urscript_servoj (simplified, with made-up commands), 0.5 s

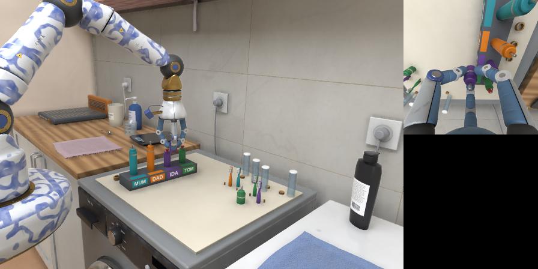R joints -28 39 -39 93 28 57 -80, 561 8 144, 2 -1 -100, 50 87 0, 18, tips 0 -16 145, 13 8 145, -17 9 146. Torso joints 586. Base. Camera -28 -754 441, 66 70 -26, 73 -68 3
servoj([-0.4952, 0.6785, -0.6814, 1.6284, 0.4865, 0.9921, -1.3887])
rq_move(223)
set_thumb([0.000, -0.016, 0.145])
set_index([0.013, 0.008, 0.145])
set_middle([-0.017, 0.009, 0.146])
set_torso([0.586])
set_base([0.000, 0.000, 0.0000])

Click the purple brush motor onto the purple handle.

servoj([-0.5630, 0.7377, -0.6462, 1.5062, 0.4846, 1.0359, -1.2443])
rq_move(209)
set_thumb([0.000, 0.012, 0.126])
set_index([-0.023, -0.010, 0.114])
set_middle([0.021, -0.014, 0.113])
set_base([0.000, 0.000, 0.0002])
